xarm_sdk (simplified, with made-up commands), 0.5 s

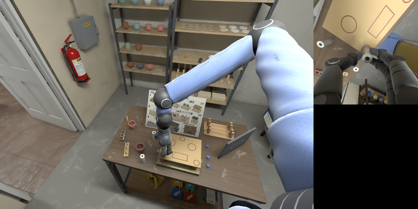R 529 -165 171, -3 0 -100, -100 -7 3, 18, tips 0 -21 176, 15 20 178, -15 19 178. Base. Camera 138 -27 908, 71 -18 -68, -25 -97 0
arm.set_servo_cartesian([529.2, -164.7, 170.8, 178.3, 0.2, -85.8])
arm.set_gripper_position(100)
arm.move_thumb(0.0, -20.8, 176.3)
arm.move_index(15.2, 19.9, 177.9)
arm.move_middle(-15.2, 19.1, 178.0)
base.move(0.0, 0.0, 0.0)

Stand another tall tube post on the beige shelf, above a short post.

arm.set_servo_cartesian([529.2, -164.7, 170.6, 178.3, 0.2, -85.8])
arm.set_gripper_position(170)
arm.move_thumb(0.0, -27.1, 176.3)
arm.move_index(15.2, 26.3, 177.9)
arm.move_middle(-15.2, 25.5, 177.9)
